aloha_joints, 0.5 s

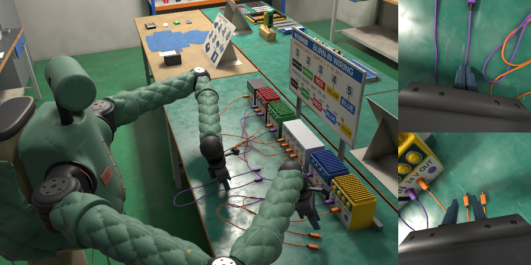R joints 94 39 -99 105 66 -79 84, 844 -138 72, 41 -10 -91, -24 -97 0, 31. L joints 87 48 -98 136 67 -87 103, 565 133 19, 24 5 -97, 22 -98 0, 2. Torso joints 555. Camera 517 -1076 1024, -3 85 -52, 100 -1 -7
[1.520, 0.832, -1.710, 2.379, 1.162, -1.526, 1.797, 0.02, 1.639, 0.681, -1.728, 1.838, 1.145, -1.381, 1.465, 0.28, 0.555]

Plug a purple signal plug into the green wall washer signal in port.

[1.521, 0.831, -1.708, 2.383, 1.172, -1.532, 1.799, 0.28, 1.639, 0.681, -1.728, 1.838, 1.145, -1.381, 1.465, 0.28, 0.555]
